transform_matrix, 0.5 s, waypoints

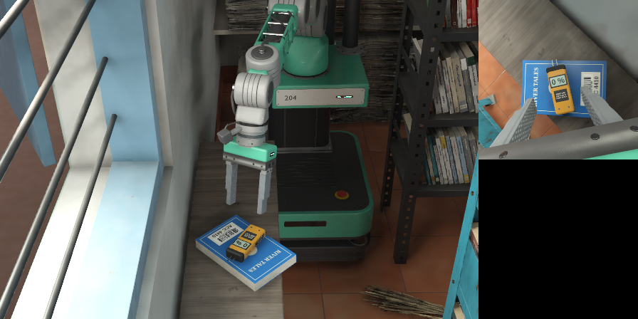R 764 -181 144, 27 -9 -96, -52 -85 -7, 71. Camera 1932 -152 1068, -82 -3 -57, -1 100 -3
matrix: 0.809 -0.522 0.271 0.764 -0.520 -0.850 -0.085 -0.181 0.275 -0.072 -0.959 0.144; gripper: 0.071

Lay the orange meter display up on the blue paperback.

matrix: 0.810 -0.522 0.267 0.764 -0.520 -0.850 -0.084 -0.181 0.271 -0.071 -0.960 0.146
